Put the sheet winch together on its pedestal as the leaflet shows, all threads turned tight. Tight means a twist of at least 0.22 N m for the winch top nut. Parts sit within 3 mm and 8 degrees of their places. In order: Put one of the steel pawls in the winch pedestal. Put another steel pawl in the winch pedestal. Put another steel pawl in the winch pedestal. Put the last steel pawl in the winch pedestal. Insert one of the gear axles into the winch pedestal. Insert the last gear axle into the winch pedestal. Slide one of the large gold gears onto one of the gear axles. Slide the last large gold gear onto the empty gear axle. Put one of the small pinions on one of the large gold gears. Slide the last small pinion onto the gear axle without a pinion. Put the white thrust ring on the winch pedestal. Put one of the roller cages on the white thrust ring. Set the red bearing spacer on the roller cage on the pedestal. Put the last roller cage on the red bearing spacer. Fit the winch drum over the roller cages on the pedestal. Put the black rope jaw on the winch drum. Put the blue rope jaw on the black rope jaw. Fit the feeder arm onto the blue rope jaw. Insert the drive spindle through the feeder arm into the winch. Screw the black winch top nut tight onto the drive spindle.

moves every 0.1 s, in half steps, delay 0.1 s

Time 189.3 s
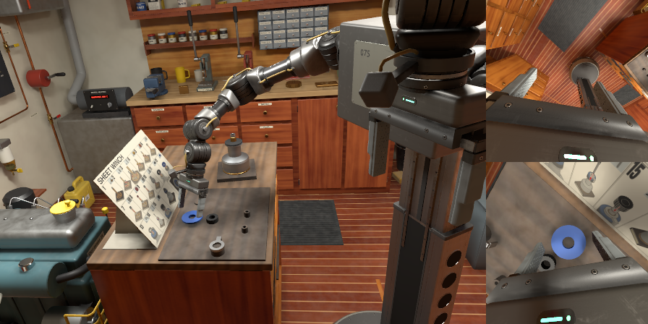C526 R436681524476594475427500568093e491588581 L545559342500600500461500592110e607484355

R503524503
R503530503
R501526501
R501520499
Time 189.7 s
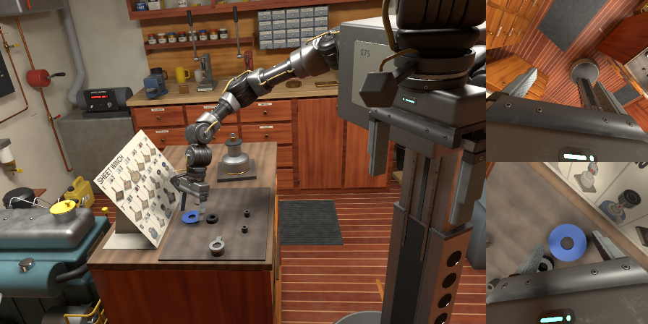C526 R437686524476594475427500568093e492591580 L545559342500600500461500592110e607484355

R500512500
R500506500
hold
hold
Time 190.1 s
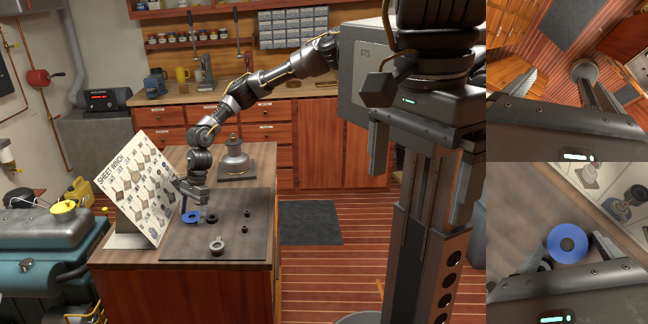C526 R437688524476594475427500568093e492592579 L545559342500600500461500592110e607484355

R500500500500500500469
hold
hold
hold
hold
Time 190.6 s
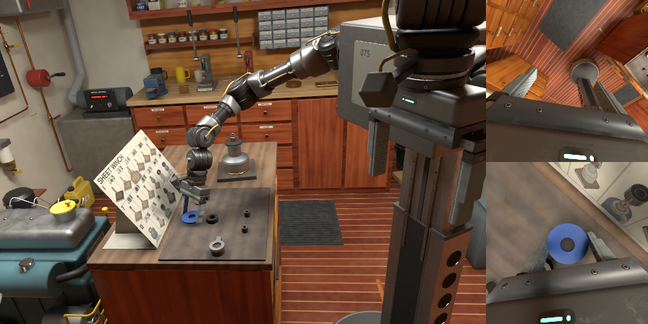C526 R437688524477594475427500568075e492592579 L545559342500600500461500592110e607484355

hold
R501496501
R503486503
R504472510
R512456530
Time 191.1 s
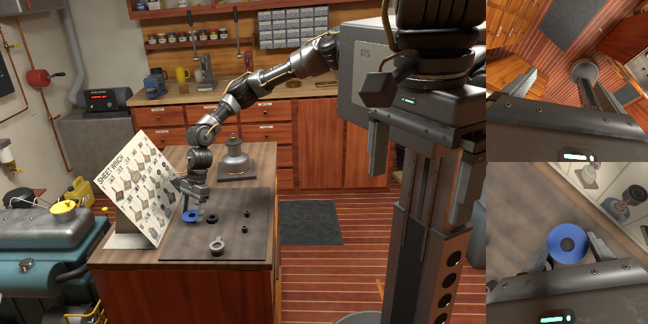C526 R437685525476594475427500568074e492590581 L545559342500600500461500592110e607484355

R524444552
R533438570
R537438580
R538440587
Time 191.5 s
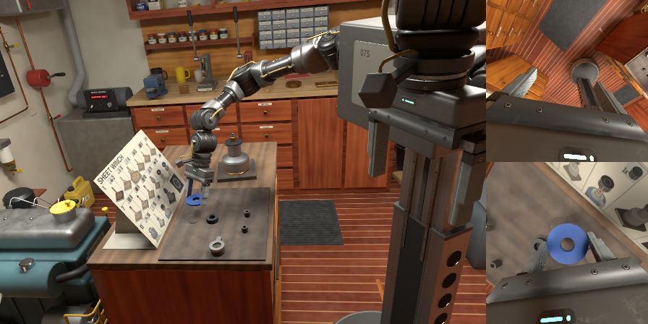C526 R443673538476594475427499568074e498581596 L545559342500600500461500592110e607484355

R538442587
R540444586
R540446586
R540448586
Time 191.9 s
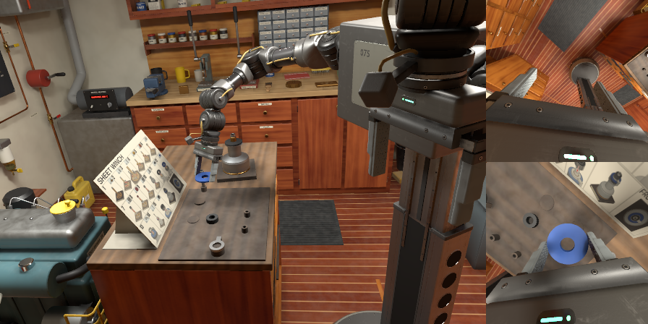C526 R451661557476594475427500568074e509569612 L545559342500600500461500592110e607484355

R540448589
R540450592
R540452592
R542454592
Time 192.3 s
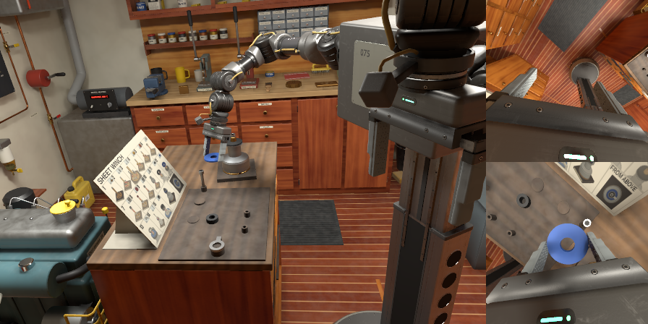C526 R459650576476594475427500568074e523557623 L545559342500600500461500592110e607484355

R542454592
R541458593
R541462593e566456523
R541470590
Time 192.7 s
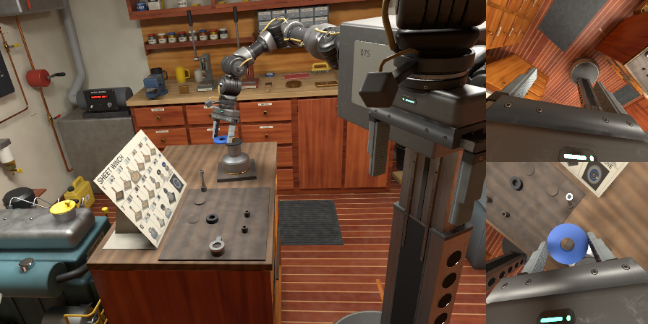C526 R468641596476594475427500568074e537546629 L545559342500600500461500592110e607484355

R538478585
R532494572
R522508553
R513520532
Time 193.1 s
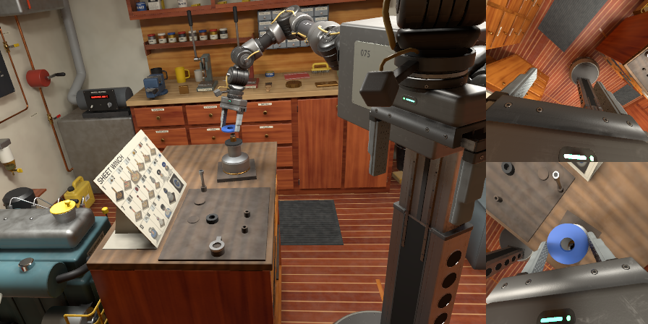C526 R475639611477594475427500568074e544541630 L545559342500600500461500592110e607484355

R504520513
R500514503
hold
hold
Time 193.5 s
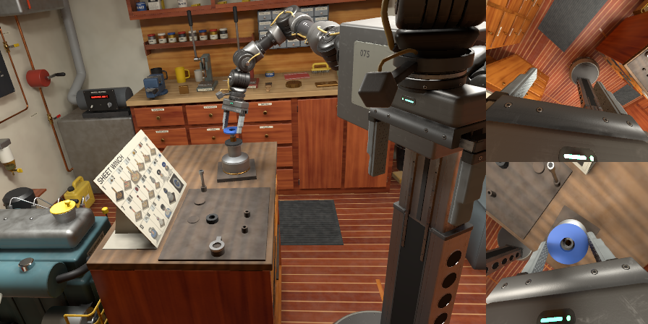C526 R475642613477594475427500568074e544541630 L545559342500600500461500592110e607484355

R501500499
hold
hold
hold
R500502500
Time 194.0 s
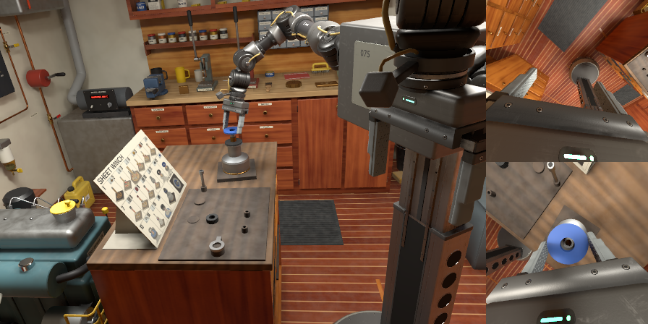C526 R475643613476594475427500568074e544541630 L545559342500600500461500592110e607484355

R500506500
R501512501
R500518500
R500520500
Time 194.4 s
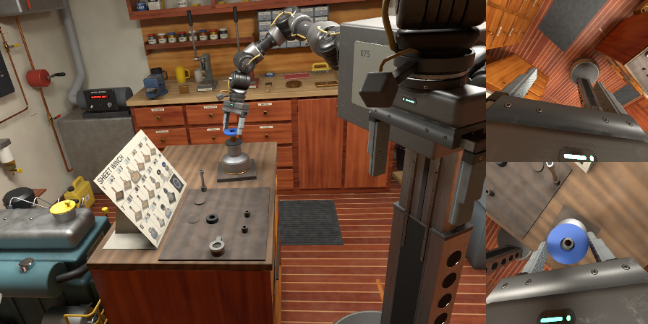C526 R475645613476594475427500568074e543542630 L545559342500600500461500592110e607484355

R500522500
R500520500
R501520499
R501520499
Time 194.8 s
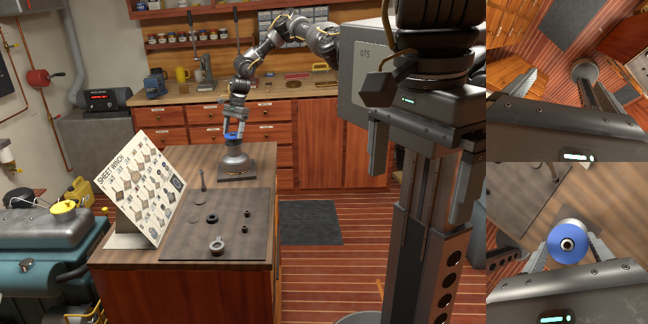C526 R475650613477594475427500568074e541544630 L545559342500600500461500592110e607484355

R500520500
R500514500
hold
hold
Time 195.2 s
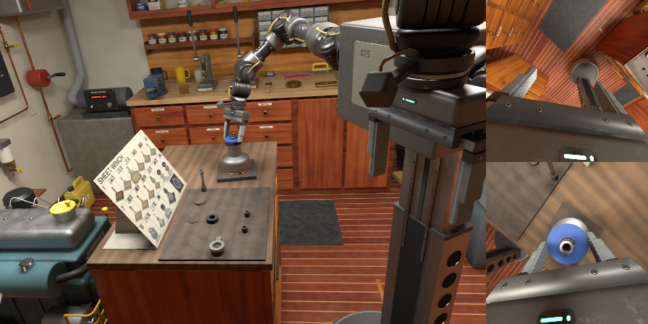C526 R475652613476594475427500568074e539545630 L545559342500600500461500592110e607484355

R500500500500500500510
R500500500500500500509
hold
hold
R500498500
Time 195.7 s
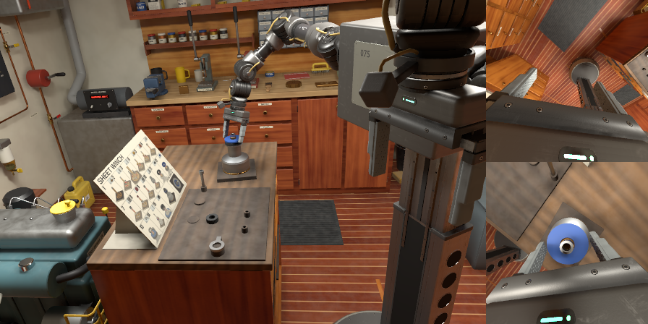C526 R475652613476594475427500568083e539545630 L545559342500600500461500592110e607484355

R501486499
R500474494
R498470474
R494470450500502500500
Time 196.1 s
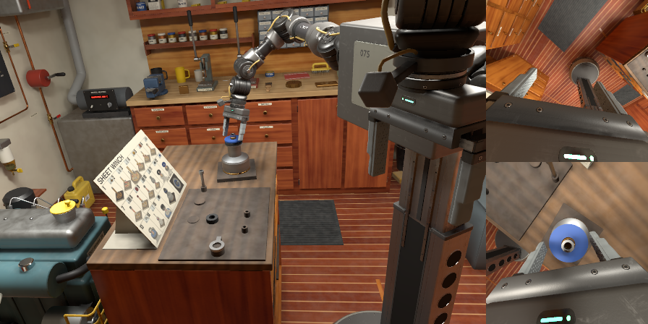C526 R475648611476594475427500568083e541543630 L545559342500600500461500592110e607484355

R492480425
R489492403500502500482
R489502392
R488508391
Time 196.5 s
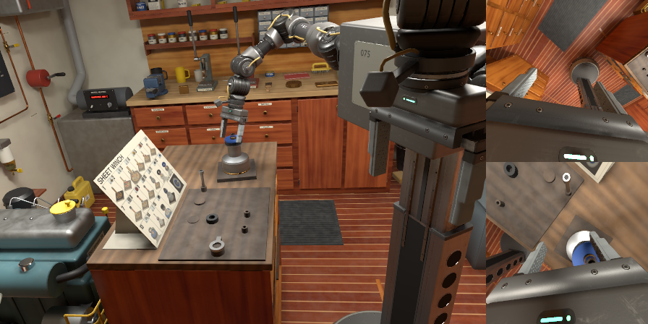C526 R473646592476594476428499569079e538545629 L545559342500600500461500592110e607484355

R489512392
R489516392500502500500
R489516392
R489518392
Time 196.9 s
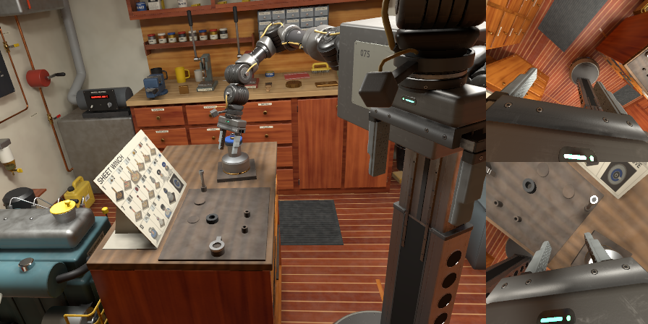C526 R471649569475594476429499570065e527554625 L545559342500600500461500592110e607484355

R489520395
R488522394e429550454
R489522392500502500500e425548444
R489522395500502500500
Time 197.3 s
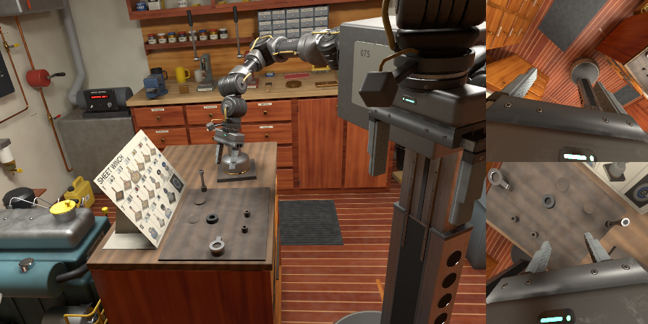C526 R469654544475594476429499571065e512565615 L545559342500600500461500592110e607484355

R489526395
R489526395
R489526395500502500500
R489528395
